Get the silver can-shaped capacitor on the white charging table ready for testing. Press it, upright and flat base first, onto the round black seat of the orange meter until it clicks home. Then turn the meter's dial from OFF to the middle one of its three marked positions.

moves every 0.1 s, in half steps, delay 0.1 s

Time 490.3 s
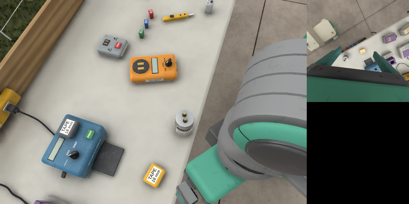C565 R523608260499600496415497447128e612562233

hold
R500510512496508500500
R500528528488522503500
R501540537483530503500
R502542538483532503500
R501542541483534503500
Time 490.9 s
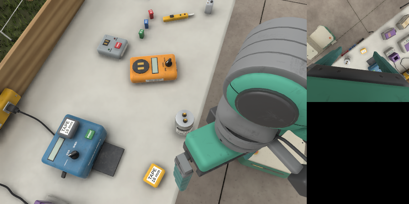C565 R523614266496599487408492462128e611562233

R501542541483534503500
R499542542483532503500
R498540540483532503500
R499540542483532503500
R501540541483532503500
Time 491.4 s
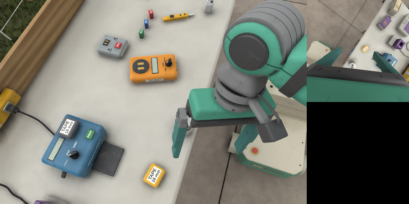C565 R522625277487596474401485494128e607563235

R499540542483532503500e477512509
R498540543483534503500
R499542542483532503500
R499540542483532503500
R498540543483532503500
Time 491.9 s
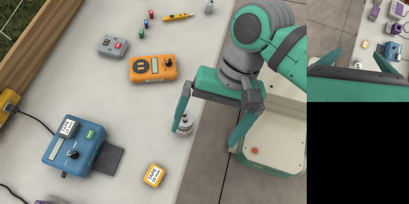C565 R522637289475590464405484526128e601565238

R498540543483532503500
R498540543483532503500
R499540545483534503500
R499540545483534503500
R499540545484532505500
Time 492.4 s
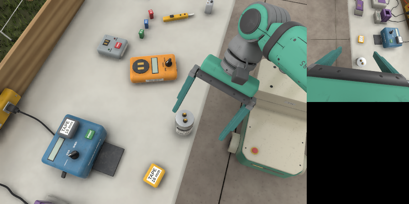C565 R522648301461582460418488556128e592567244

R499540545484532505500
R499540545483532503500
R497540546483532503500
R498540548483532503500
R500532535488524503500
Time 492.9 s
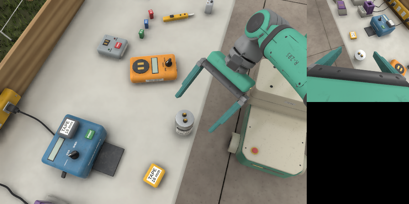C565 R521659313446574461439497579128e582571252

R499524519
R499514505499502498500
hold
hold
R497504499
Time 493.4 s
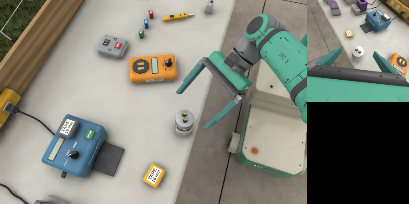C565 R521663317443573462445500584128e578574256

R487532494
R477562488500500500492e487540498
R469580486e483554498
R466584485501500502482e484558500
R470578485
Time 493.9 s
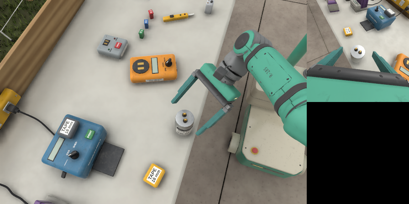C565 R515677314443573462445500584105e575581256

R479562487500502500488
R485544490
R490528494500500500460
R496514498500500500460
R500504500501500502460
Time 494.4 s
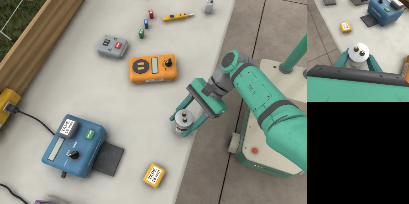C565 R510690312443573462445500584059e573593256

R500504500500500500490
R500504500502500499490
R500504500502500499490
R501504502500500500500
hold
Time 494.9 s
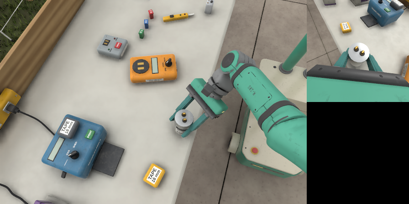C565 R510690312442573462445500584059e573593255

hold
R494474510e498476508
R487442521e497456515
R477416537e494448525
R470412548e486452536
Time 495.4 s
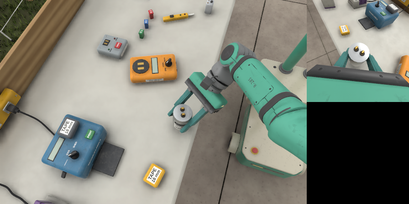C565 R509682315443573463446500584059e573588257

R460424565e475464552
R451444578e463480568
R446468585e455498577
R443484589e454510583
R441496593e457518588
